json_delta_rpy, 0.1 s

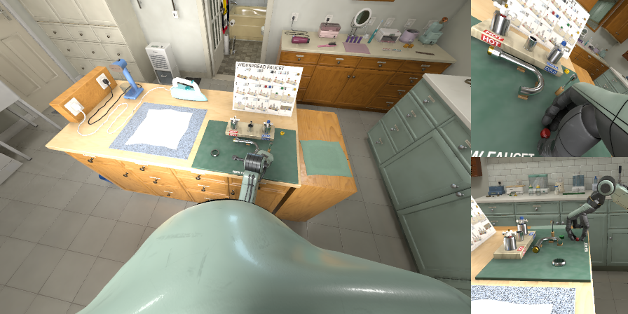R 490 -212 31, 0 0 -100, 72 -70 0, 24, tips 20 34 148, 31 77 150, 8 78 150, -13 48 80. Camera 99 -13 762, 55 -10 -83, -18 -98 0

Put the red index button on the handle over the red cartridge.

{"arm": {"grip": 0.20, "thumb": {"thumb_x": -0.1, "thumb_y": 1.6, "thumb_z": 0.5}, "index": {"index_x": 0.0, "index_y": -2.2, "index_z": -0.1}, "middle": {"middle_x": 0.0, "middle_y": -2.0, "middle_z": 0.0}}}
